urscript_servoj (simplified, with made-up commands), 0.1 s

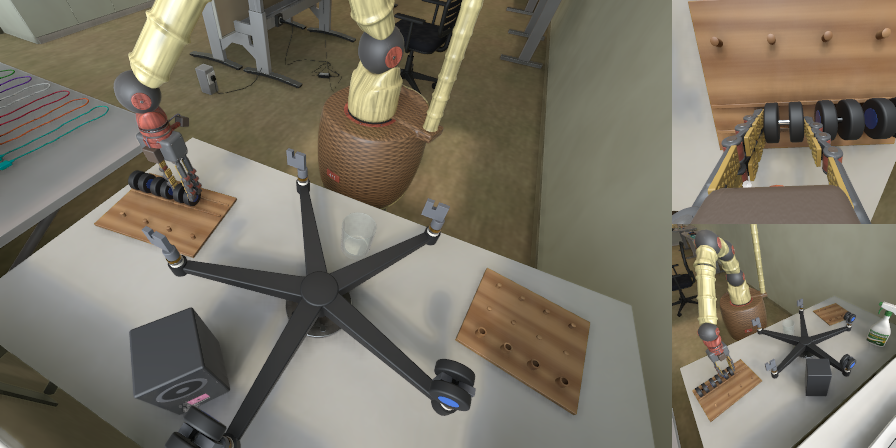R joints 15 26 32 79 0 43 -42, 634 -163 65, 0 0 -100, 45 -89 0, 49. Torso joints 184. Base. Camera 790 539 679, -48 -41 -78, -70 71 6
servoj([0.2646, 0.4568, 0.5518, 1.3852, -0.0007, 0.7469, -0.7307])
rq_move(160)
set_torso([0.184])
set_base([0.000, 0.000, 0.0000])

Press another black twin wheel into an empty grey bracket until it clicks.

servoj([0.2645, 0.4561, 0.5517, 1.3859, -0.0007, 0.7480, -0.7306])
rq_move(178)
set_base([0.000, 0.000, -0.0002])
